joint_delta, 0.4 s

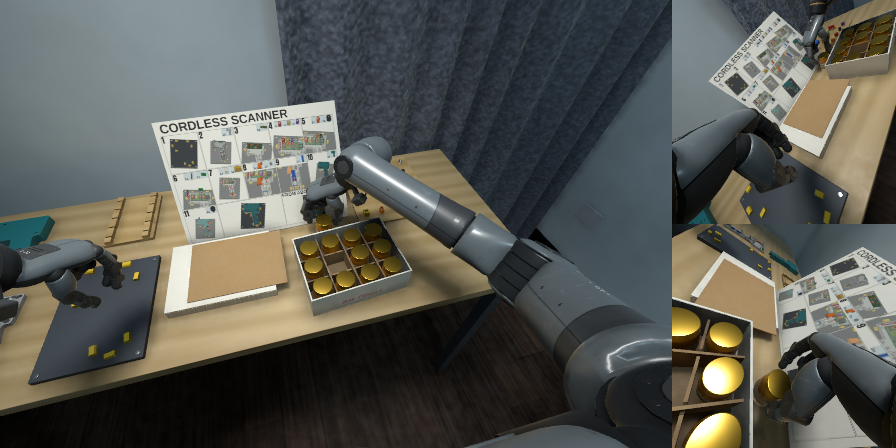R joints 42 34 -38 81 68 -64 -29, 648 -104 54, 1 -1 -100, 45 89 -1, 32, tips 17 13 123, 27 80 125, 6 44 75, -13 40 67. L joints 31 114 -50 137 82 -27 18, 466 305 164, -2 1 -100, -87 50 2, 20, tips 16 -29 123, 25 -65 125, 6 -65 125, -13 -40 67. Torso joints 659. Base. Camera 127 -18 612, 66 -15 -74, -22 -97 0

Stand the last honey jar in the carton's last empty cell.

R500499499498500501499475t501516498i499485498m500500498r500500498 L500500500500500500500499t500500500i500500500m500500500r500500500 B500500500
